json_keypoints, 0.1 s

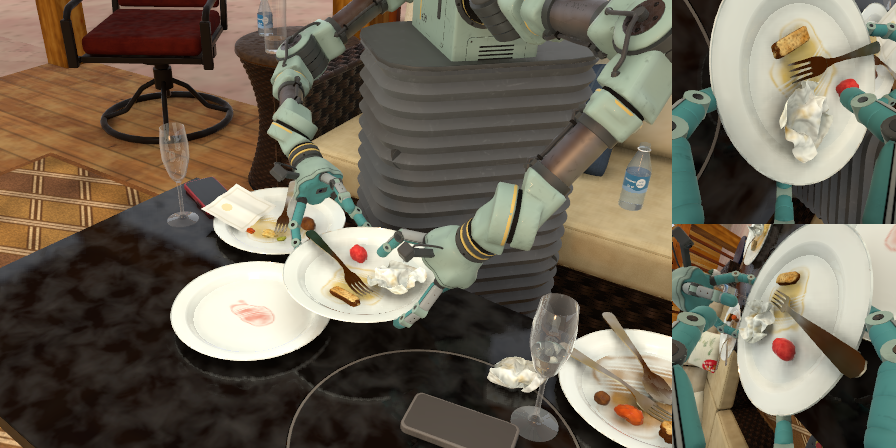R 352 341 107, -22 87 -44, 10 -43 -90, 135, tips 0 -75 146, 66 38 146, -65 37 147. L 272 503 97, 40 -50 -77, 49 -59 64, 115, tips 0 65 147, 57 -34 146, -57 -32 146. Camera 549 1342 724, -16 -85 -51, -98 18 1
{"right": {"points": [378.6, 236.6, 159.7, 344.0, 374.2, 176.4, 360.0, 307.9, 37.4], "thumb": [0.0, -75.0, 146.3], "index": [66.1, 38.1, 146.1], "middle": [-65.1, 37.2, 146.6]}, "left": {"points": [223.6, 562.8, 188.9, 304.5, 462.5, 140.3, 238.6, 542.8, 53.4], "thumb": [0.0, 65.3, 146.8], "index": [57.2, -33.6, 146.3], "middle": [-56.9, -32.5, 146.3]}}

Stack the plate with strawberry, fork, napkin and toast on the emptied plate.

{"right": {"points": [412.9, 226.8, 159.8, 397.8, 367.1, 174.7, 404.3, 300.6, 39.0], "thumb": [0.0, -75.4, 147.2], "index": [64.0, 33.3, 148.1], "middle": [-64.5, 35.1, 147.3]}, "left": {"points": [303.0, 570.1, 188.7, 369.9, 460.9, 139.9, 317.1, 547.2, 54.3], "index": [55.6, -30.4, 146.9], "middle": [-56.2, -30.5, 146.3]}}
